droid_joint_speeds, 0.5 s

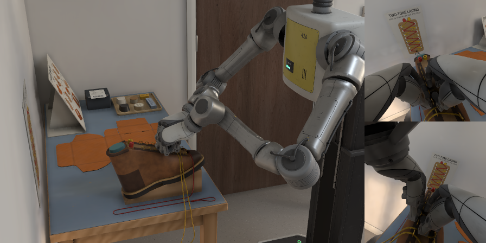R joints 35 29 -64 112 -10 -68 87, 613 11 177, 33 32 -89, 94 2 35, 4, tips 17 36 122, 19 66 124, 7 47 77, -11 44 69. L joints 38 34 -56 116 18 -73 83, 612 30 176, 4 -36 -93, -100 -1 -4, 0, tips 18 -44 123, 19 -58 124, 7 -48 68, -11 -46 60. Torso joints 831. Base. Camera 941 1406 935, -24 -88 -41, -96 27 -2

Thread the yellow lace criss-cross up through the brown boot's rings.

[0.01, 0.16, 0.08, 0.25, 0.24, -0.09, -0.02, 0.96, 0.000, 0.000, 0.000, 0.000, 0.000, 0.000, 0.000, 0.000, 0.002, 0.000, 0.000, 0.002, 0.02, 0.02, -0.02, 0.03, -0.03, -0.09, -0.01, 1.00, 0.000, 0.000, 0.000, 0.000, 0.000, 0.000, 0.000, 0.000, 0.000, 0.000, 0.000, 0.000, -0.001, 0.000, 0.000, 0.000]
